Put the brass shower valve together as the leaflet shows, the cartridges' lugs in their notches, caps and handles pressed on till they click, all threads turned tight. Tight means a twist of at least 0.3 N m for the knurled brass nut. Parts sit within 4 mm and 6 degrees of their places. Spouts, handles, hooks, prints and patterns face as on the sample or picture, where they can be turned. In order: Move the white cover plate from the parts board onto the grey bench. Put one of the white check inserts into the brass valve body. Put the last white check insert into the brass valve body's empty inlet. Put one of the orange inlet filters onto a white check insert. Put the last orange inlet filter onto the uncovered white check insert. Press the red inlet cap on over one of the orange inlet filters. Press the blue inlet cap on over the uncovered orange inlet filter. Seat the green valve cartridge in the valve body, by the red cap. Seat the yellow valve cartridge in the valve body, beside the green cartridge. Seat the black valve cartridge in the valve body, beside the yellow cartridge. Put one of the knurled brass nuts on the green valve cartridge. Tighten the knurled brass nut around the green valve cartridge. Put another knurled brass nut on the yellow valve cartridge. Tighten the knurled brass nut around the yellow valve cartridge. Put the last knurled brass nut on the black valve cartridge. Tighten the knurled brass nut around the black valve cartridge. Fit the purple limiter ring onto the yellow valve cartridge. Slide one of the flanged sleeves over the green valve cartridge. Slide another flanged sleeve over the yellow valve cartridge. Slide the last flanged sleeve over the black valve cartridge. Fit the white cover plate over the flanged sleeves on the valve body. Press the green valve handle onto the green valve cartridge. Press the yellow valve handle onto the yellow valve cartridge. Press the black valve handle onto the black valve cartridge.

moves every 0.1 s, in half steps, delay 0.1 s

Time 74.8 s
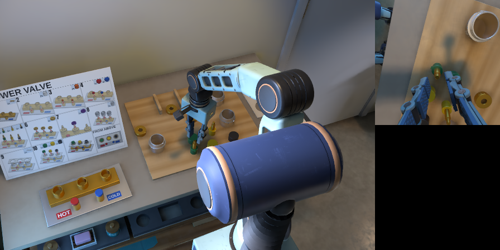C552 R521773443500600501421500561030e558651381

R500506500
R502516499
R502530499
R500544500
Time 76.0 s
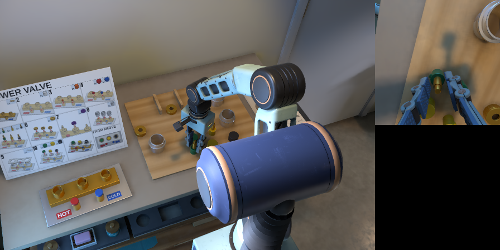C552 R521787443500600501421500561030e556655390

hold
hold
hold
hold
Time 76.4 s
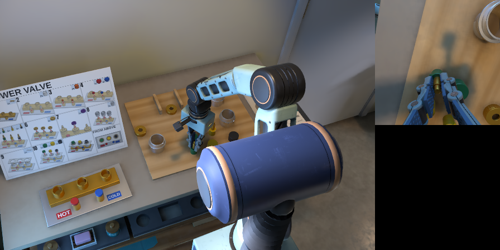C552 R521787443500600501421500561013e556655390

hold
hold
hold
hold
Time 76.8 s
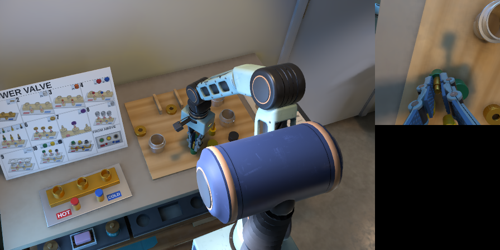C552 R521787443500600501421500561012e556655390

hold
R500482500
R497462499
R486436493500498500500
R469420487500494500500
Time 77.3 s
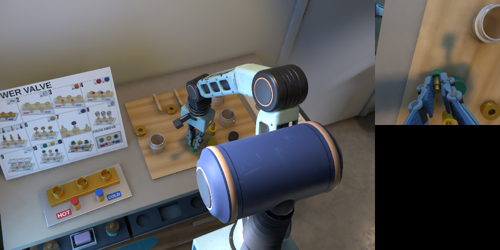C552 R521781442500600501420500561012e557654387

R443424476500494500500
R421446465498494501500
R409472461498494501500
R401484458500494500500
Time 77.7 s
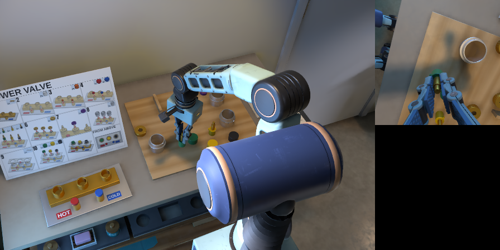C552 R507767437500600501418499557012e555651379

R400492456500496500500
R400492456500496500500
R401492458498494501500
R398494457499494503500
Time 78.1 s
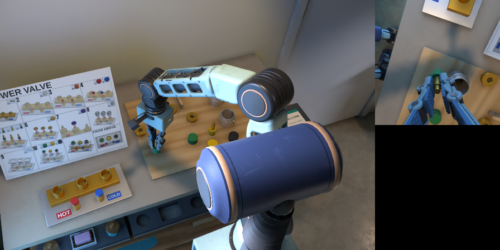C552 R485765427501600501416500554012e548652381

R400498456501496502500
R400498456501496502500
R400500456501494502500
R398502457501494502500
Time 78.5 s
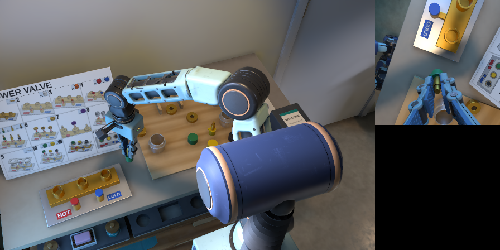C552 R464764418500600501414500551012e538656385

R401504458501494502500
R403504457498494501500
R401506458499494503500
R401508458501496502500
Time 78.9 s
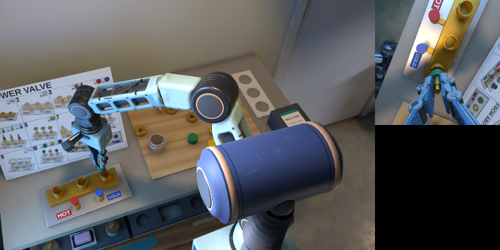C552 R442765409501600501412500547012e523664388

R400508456501494502500
R400510456501494502500
R404514459501494502500
R413520462501494502500
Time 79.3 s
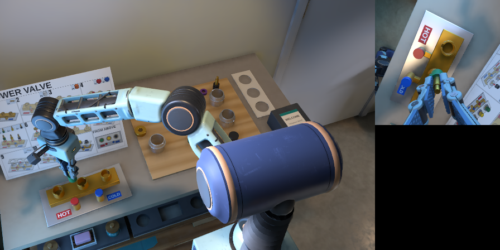C552 R420767400501600501410500543012e507675388

R445528477501496502500
R477530492
R496518500
hold
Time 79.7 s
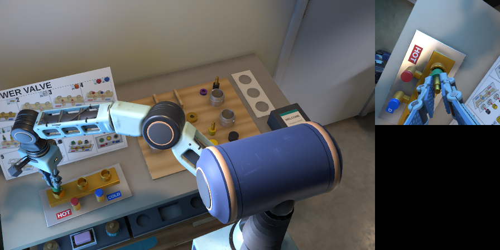C552 R410773395500600501409500541012e495686385

hold
hold
hold
R501500502500498500500
R499502503
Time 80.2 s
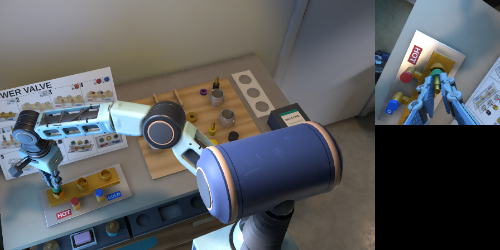C552 R410773395500600501409499541012e496686385

R499504503
R500506500
R500506500
R500506500
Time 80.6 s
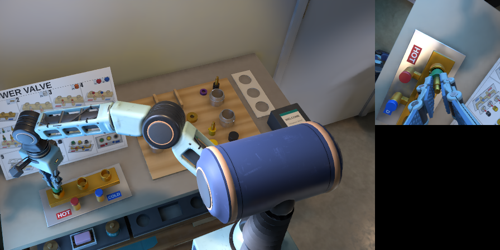C552 R410774395500600501408499540012e495686385

R500508500
R500508500
R500506500
R500506500
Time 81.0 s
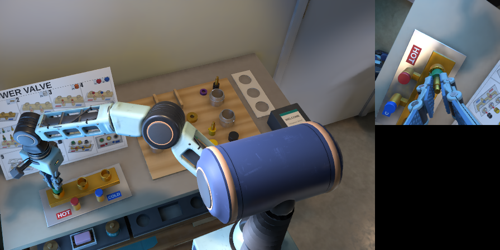C552 R410776396500600501408499540012e495687385

R500508500
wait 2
R500508500
R501510502
R501514502
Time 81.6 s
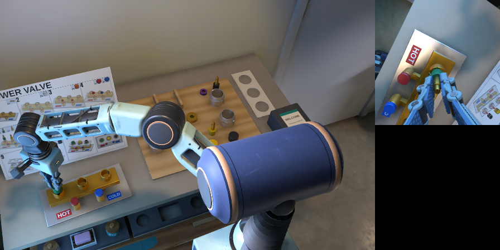C552 R410776396500600501408499540012e495687385

R501518502
R500520500
R500524500
R500526500
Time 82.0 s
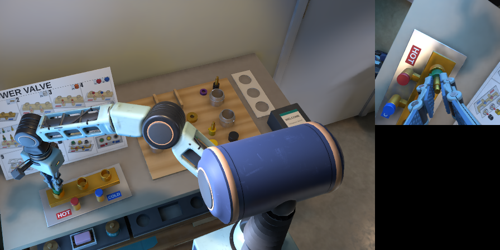C552 R410777396499600501408499540012e495687386

R501528502
R501530502
R501530502
R501530502
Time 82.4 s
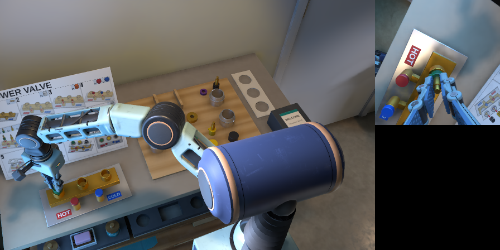C552 R410779396499600501408499540012e495688386

R500530500
R500532500
R501532502
R501530502
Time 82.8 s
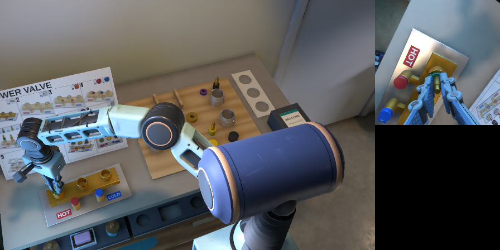C552 R410781396499600501408499540012e494689386

R501532502
R501538502
R501542502
R501546502
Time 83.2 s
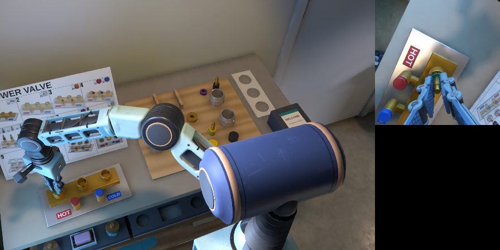C552 R410782396499600501408499540012e494689386

R501552502
R501554502
R494506502
R494506502499500498500
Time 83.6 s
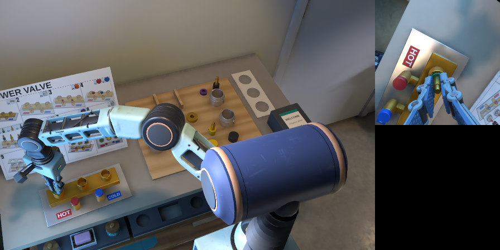C552 R410782396499600501408498540012e494689386

hold
hold
hold
hold
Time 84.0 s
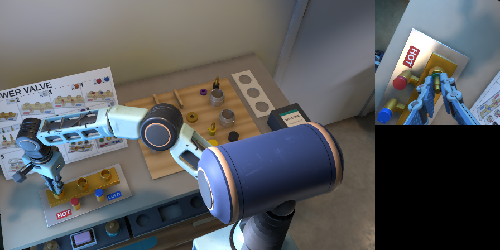C552 R410782396500600501408500540012e494690386

R498502501500500500500
hold
hold
hold
R500500500
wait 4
R500500500500500500513
hold
hold
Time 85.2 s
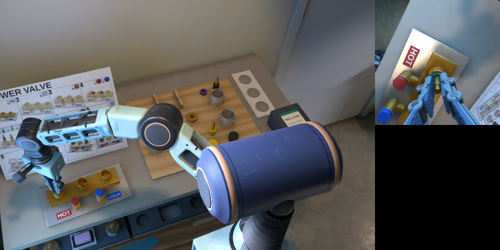C552 R410782396500600501408500540013e494689386

hold
R498494501501502502500
R498480501501508502500
R506460504501516502500
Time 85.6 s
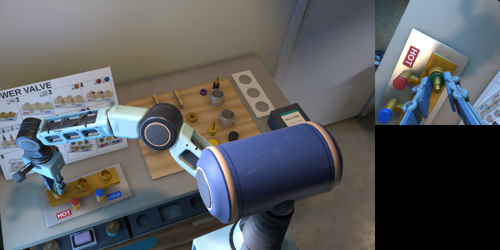C552 R410781396500600501409499541026e494689386

R517440510500528500500
R537436522500536500504
R555450529500538500500
R572468540500538500500
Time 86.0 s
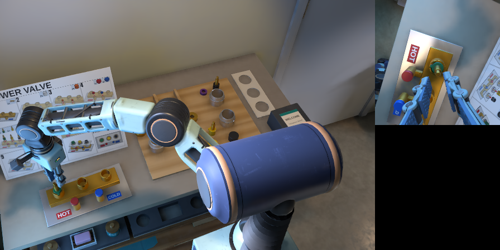C552 R414770398499600501418498557026e499682385

R586482547499538498500
R594492550497538499500
R595494552498538501500
R597494553500538500500
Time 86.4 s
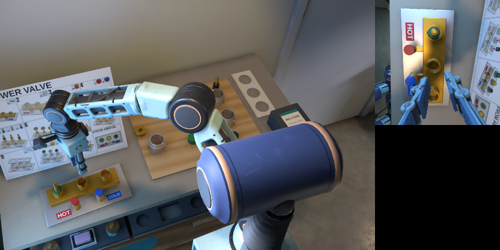C552 R431765407499600501438499578030e513669386

R595494552499536498500
R595496552499536498500
R597498553499538498500
R595498552499538498500
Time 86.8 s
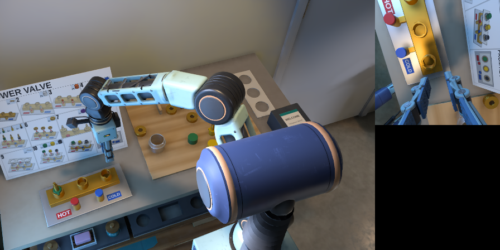C552 R452764419499600501462498593030e527660385

R595500552499538498500
R594500550499538498500
R589500548500538500500
R586502547500538500500
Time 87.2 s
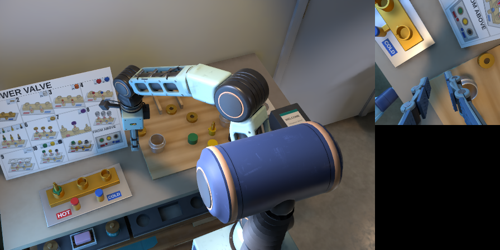C552 R473764430499600501490499600030e537656383

R586504547499536498500
R583504546499536498500
R584506548499538498500
R583506546500538500500
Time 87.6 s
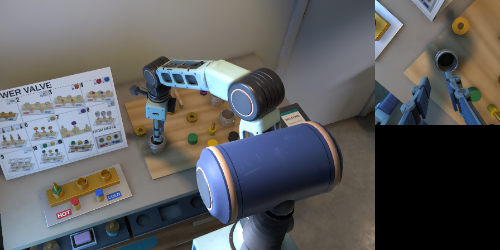C552 R492765440499600500519500598030e544653382

R586508547500538500500
R585508545502538499500
R583508546502538499500
R583508546499538498500
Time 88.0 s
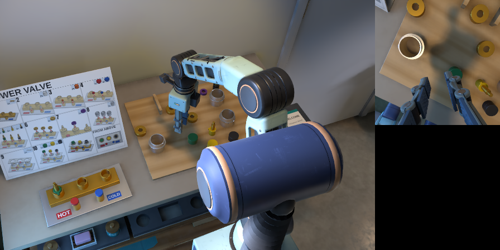C552 R511766450499600501546500589030e549653383

R587508549499538498500
R583510546500536500500
R577514542500536500500
R558522532502532499500
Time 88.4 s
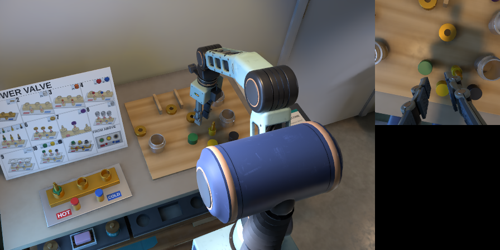C552 R529768460499600500569500572030e552654387

R534532519502526499500
R510528504500516500500
hold
R500502500
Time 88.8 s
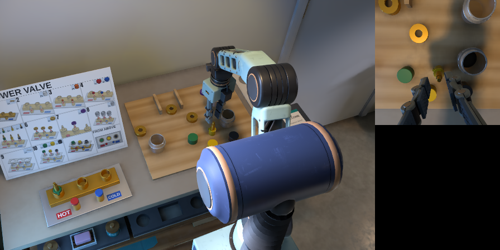C552 R538774465499600500582501558030e553657392

R500500500502500499500
hold
hold
R503514497
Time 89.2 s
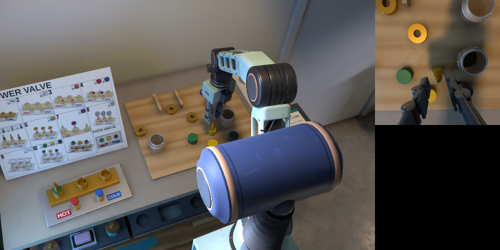C552 R538774465499600501582500557030e553657392

R504532494499500498500
R505548496
R502554499
R500540500
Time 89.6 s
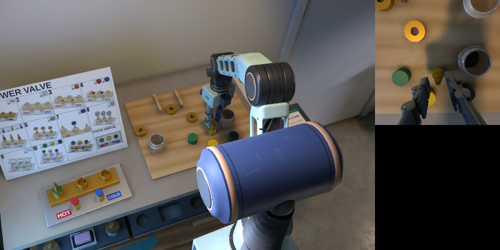C552 R538780464500600500582500557030e553658394

R500524500
hold
hold
hold
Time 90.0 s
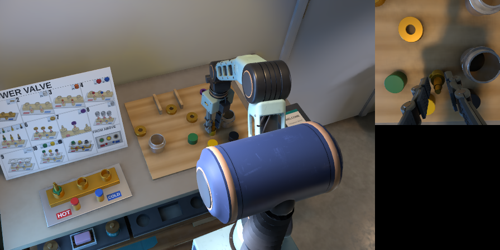C552 R538786464500600500582500557030e552660398

R499500498500500500471
hold
R500500500
hold
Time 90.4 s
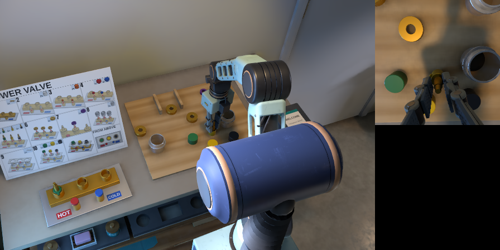C552 R538786464500600500582499557015e552660398

hold
hold
hold
hold
